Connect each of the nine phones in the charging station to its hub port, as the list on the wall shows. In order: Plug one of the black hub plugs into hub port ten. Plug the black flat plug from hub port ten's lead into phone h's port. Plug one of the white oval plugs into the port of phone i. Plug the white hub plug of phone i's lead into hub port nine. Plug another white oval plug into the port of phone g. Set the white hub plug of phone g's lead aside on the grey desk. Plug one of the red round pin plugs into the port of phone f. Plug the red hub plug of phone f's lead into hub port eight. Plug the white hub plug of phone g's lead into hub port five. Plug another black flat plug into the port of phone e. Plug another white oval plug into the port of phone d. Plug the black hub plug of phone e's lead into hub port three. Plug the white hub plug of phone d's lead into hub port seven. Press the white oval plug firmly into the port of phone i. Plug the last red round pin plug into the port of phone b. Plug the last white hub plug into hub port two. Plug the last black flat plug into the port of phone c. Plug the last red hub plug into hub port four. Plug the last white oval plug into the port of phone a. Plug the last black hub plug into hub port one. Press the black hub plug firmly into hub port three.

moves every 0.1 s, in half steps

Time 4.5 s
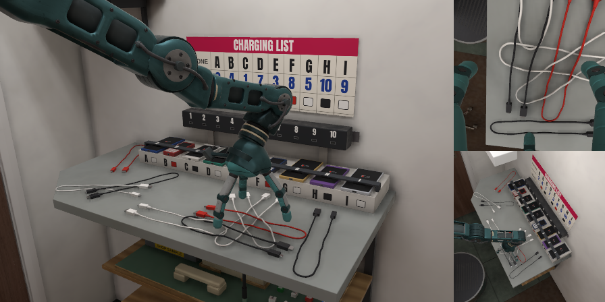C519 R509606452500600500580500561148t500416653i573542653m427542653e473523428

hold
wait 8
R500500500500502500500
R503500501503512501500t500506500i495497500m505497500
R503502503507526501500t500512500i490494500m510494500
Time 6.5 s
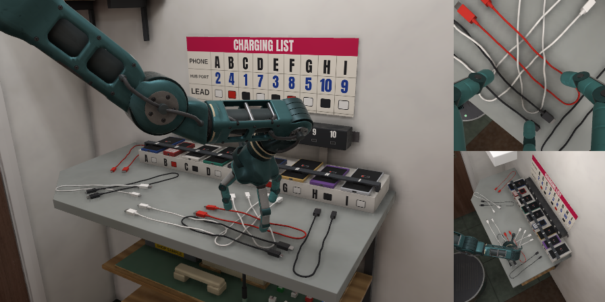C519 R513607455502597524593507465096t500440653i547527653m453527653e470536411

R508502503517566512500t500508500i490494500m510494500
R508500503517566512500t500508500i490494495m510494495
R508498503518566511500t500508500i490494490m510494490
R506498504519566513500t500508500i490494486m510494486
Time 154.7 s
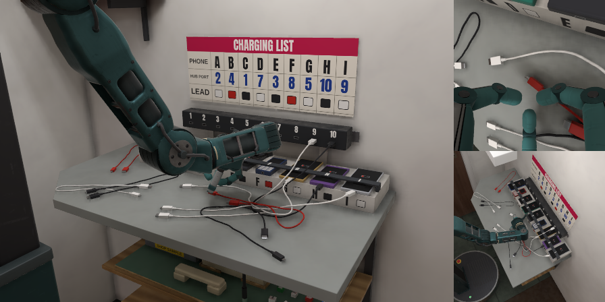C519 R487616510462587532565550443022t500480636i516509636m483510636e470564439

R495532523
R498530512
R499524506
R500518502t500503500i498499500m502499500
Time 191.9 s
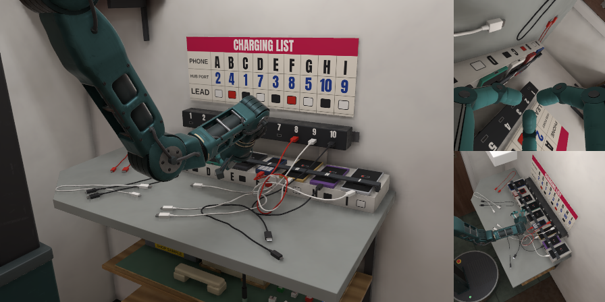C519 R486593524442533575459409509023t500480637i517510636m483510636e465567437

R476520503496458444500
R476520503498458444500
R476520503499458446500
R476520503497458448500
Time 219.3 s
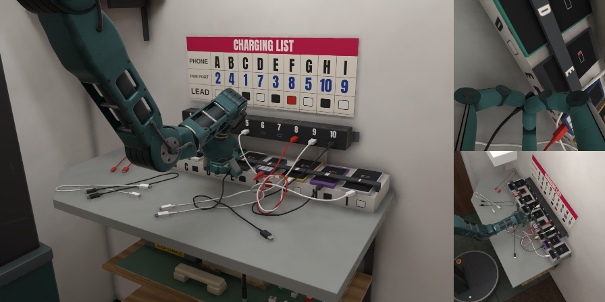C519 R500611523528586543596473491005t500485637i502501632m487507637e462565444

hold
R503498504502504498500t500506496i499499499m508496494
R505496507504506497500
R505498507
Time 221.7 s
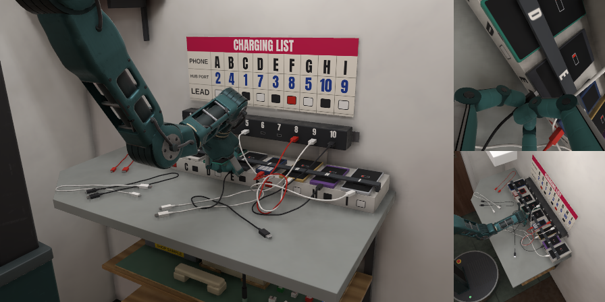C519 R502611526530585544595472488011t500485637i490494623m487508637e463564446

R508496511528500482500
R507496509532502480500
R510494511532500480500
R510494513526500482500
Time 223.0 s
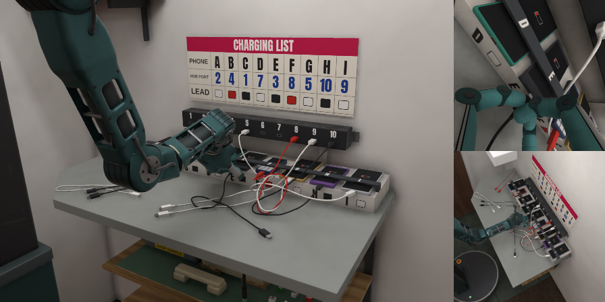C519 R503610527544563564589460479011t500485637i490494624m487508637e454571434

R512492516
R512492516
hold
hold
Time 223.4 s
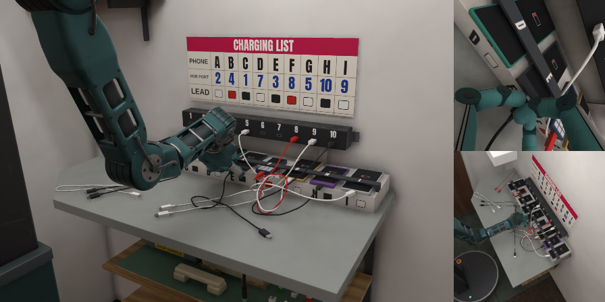C519 R503610528544563564589460479011t500485637i490494624m487508637e455570434

hold
hold
hold
R510496515
R512494516
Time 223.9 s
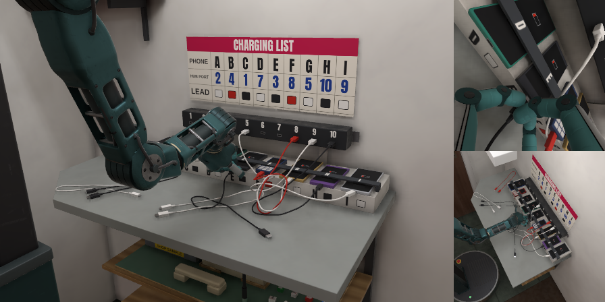C519 R503610528544563564589460479011t500485637i490494624m487508637e455570435

R510496515t500518486i498499499m523488481
R510496515
hold
hold
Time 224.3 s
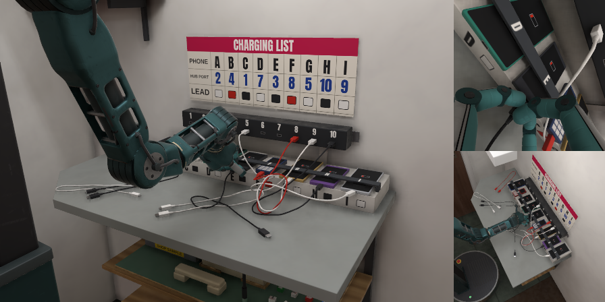C519 R504610529544563564589460479011t500486637i489494623m487508637e455570436

Ri500500501m523488481
hold
hold
R505498505t500514490m518490486
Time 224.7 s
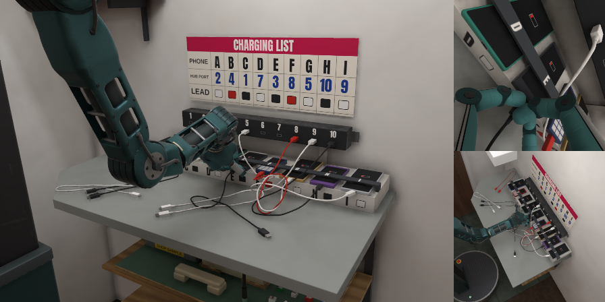C519 R504610529544563564589460479011t500486637i489494624m487508638e455570436

R503500504t500505497m507496496
Rt500499500i501500500m499500500
R503500504t500498500i501501500
R500500502t500498500i502501500m498501500
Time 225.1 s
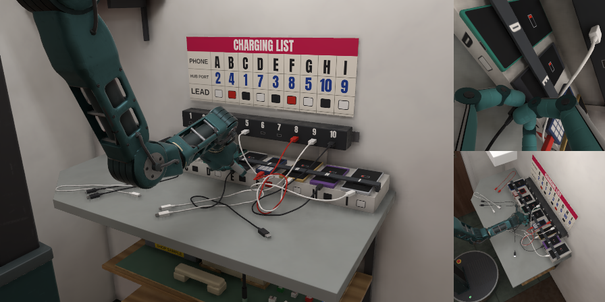C519 R504610529544562565589459478012t500484637i490494624m487508638e455570435

R498500498t500497500i504502501m497502500
R497498494t500492500i517510508m493504500
R497494492t500495499i520512509m496503499
Rt500499499i521512510m498501499
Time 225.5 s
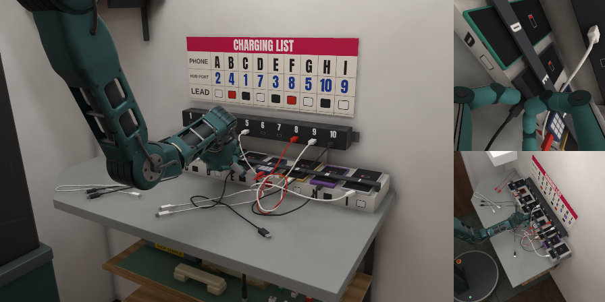C519 R504609528544562565589459478016t500478637i505503631m481511637e455570434

Rm502499499
Ri508505504
hold
hold
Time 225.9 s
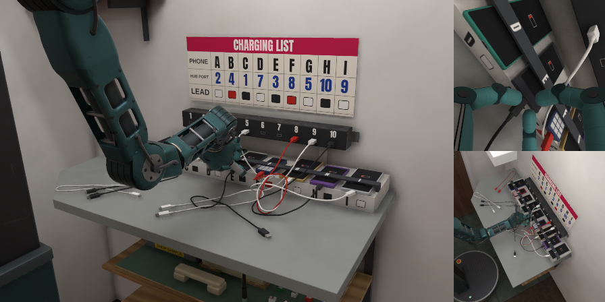C519 R504609528544562565589459478022t500480636i516509636m483510636e455570434

R498492498
R497480496i501500501
R495470493
R492464489
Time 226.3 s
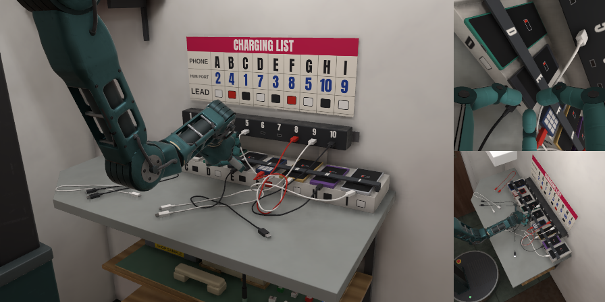C519 R503604527544562565589459478022t500480636i517510636m483510636e454570434

R491472491499490492500
R491486493496478484500
R487492492493464475500
R483492490490452469500
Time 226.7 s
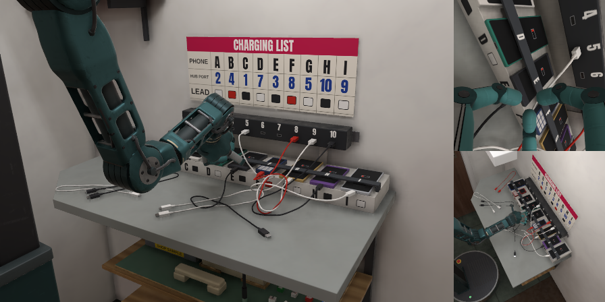C519 R500601525539559571584447498022t500480636i517510637m483510636e454571433

R480492489489446465500
R480492489487444463500
R478492489487442461500
R477494491487440463500
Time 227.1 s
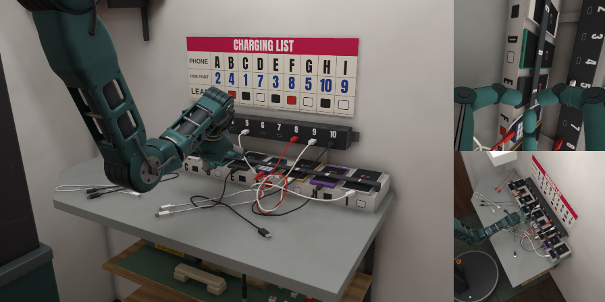C519 R495599523522557579559428536022t500480636i517510637m483510636e454571433

R476496489485442464500
R478496489485442464500
R478498489485440466500
R478498489485440466500
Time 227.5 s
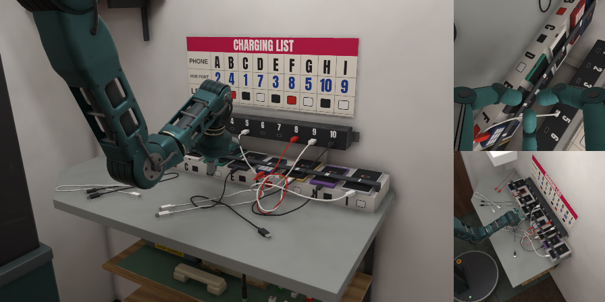C519 R490598520502563578516423561022t500480636i517510637m483510636e455570435

R476496489487442465500
R476496489487440465500
R476498489485440466500
R476496489483440466500
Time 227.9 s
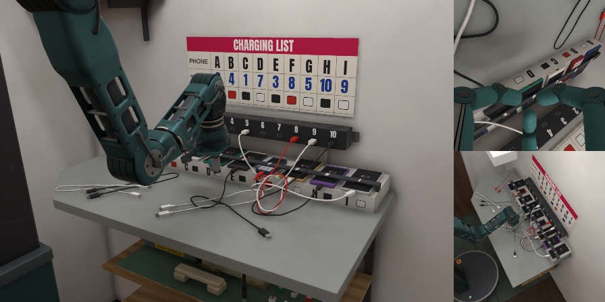C519 R484598518486572568468432565022t500480636i517510637m483510636e454569437

R476494489481442466500
R476494487482442468500
R474492487480440468500
R474490487480442468500
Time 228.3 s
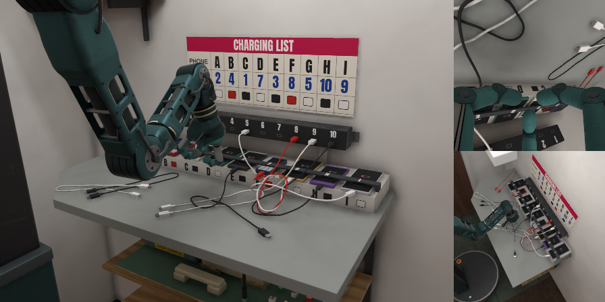C519 R479597514479585549427454550022t500480636i517510637m483510636e453568441

R476490489480448472500
R480492489481456478500
R485492492486466484500
R489494495490478489500
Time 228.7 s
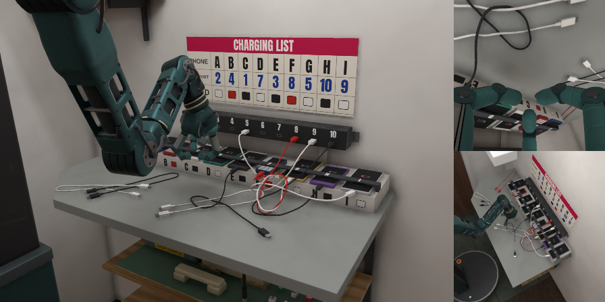C519 R475595512481593531409471530022t500480636i517510637m483510636e450568444

R495498497495488495500
R498500498498496498500
hold
hold
R500498500
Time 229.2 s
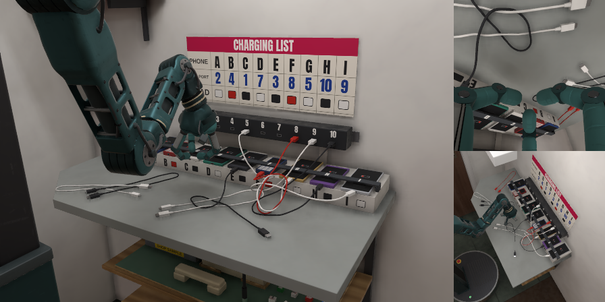C519 R474595511481594529408473527022t500480636i517510637m483510636e450568445

R500490500e500490500
R500474500e500474500
R500458500e500460502
R500450500e500456502
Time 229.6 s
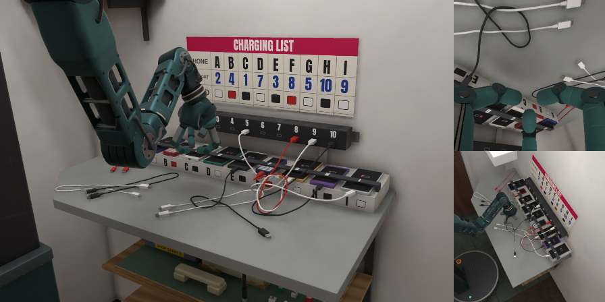C519 R474589511481594529408473527022t500480636i517510637m483510636e450563445

R500450500e501456504
R500458500e500458500
R500470500e499460494
Re499476494
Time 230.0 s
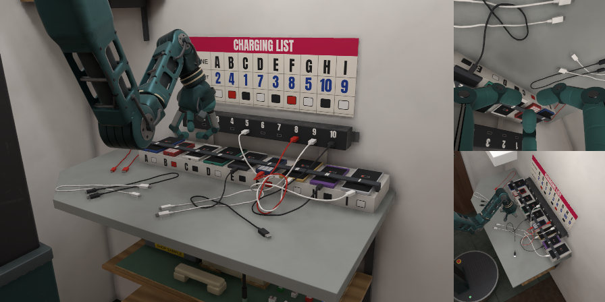C519 R474580512481594529408473527022t500480636i517510637m483510636e450553445

R500498500
hold
hold
hold
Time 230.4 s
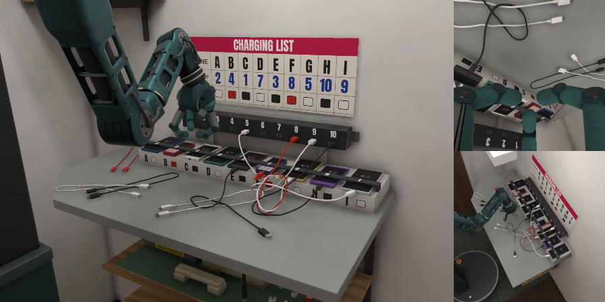C519 R474580512481594529408473527022t500480636i517510637m483510636e450552445

hold
B500500497
B500500490
B500500482
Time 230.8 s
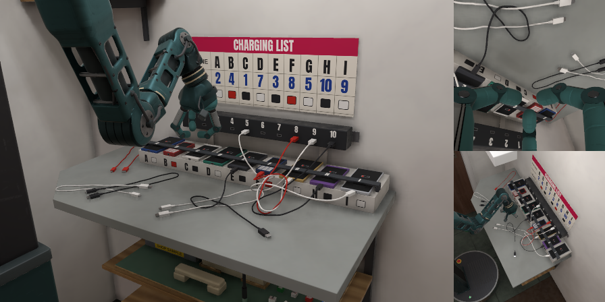C519 R476580511482594529408473528022t500480636i517510637m483510636e450552444

B500500476
R504500497 B500500470
B500500463
B500500456
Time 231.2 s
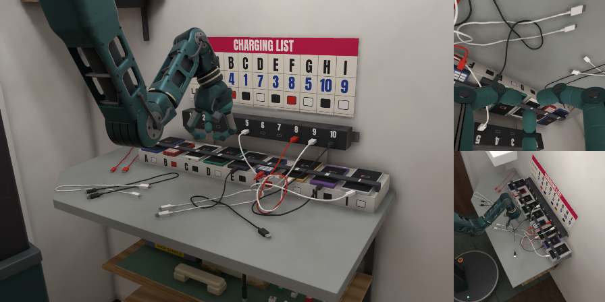C519 R488580505485594531411473538022t500480636i517510637m483510636e454553442

B500500450
B500500445
B500500441
B500500436
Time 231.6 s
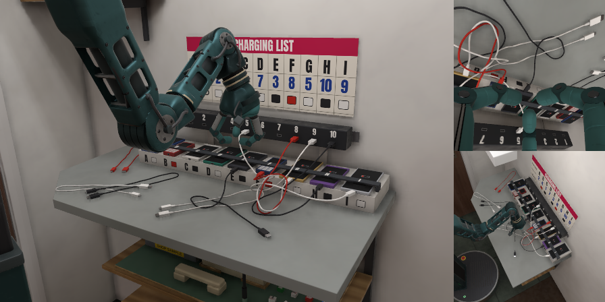C519 R503580495490594533418473550022t500480636i517510637m483510636e462553437

B500500431
B500500427
R502500499 B500500424
B500500421
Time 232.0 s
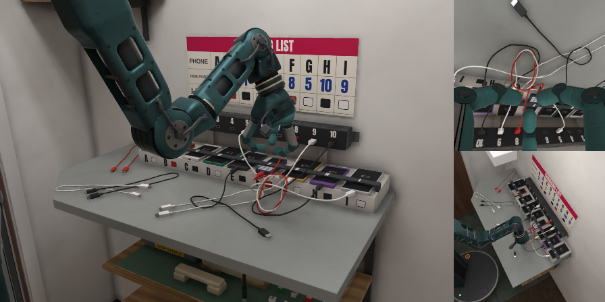C519 R523580476497594535431473567022t500480636i517510637m483510636e470553428

B500500418
B500500417
B500500416
B500500415
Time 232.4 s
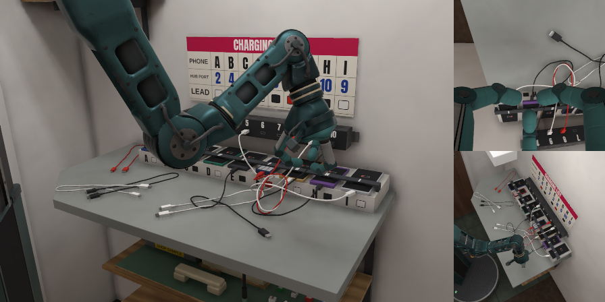C519 R540580449506594534450473582022t500480636i517510637m483510636e476552417

B500500416
B500500416
B500500417
B500500419
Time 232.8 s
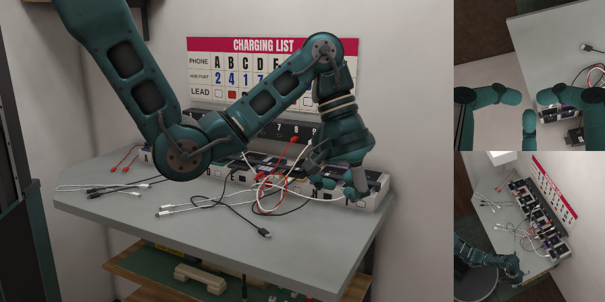C519 R550580416515594531475473593022t500480636i517510637m483510636e480552404

B500500422
B500500424
B500500428
B500500432
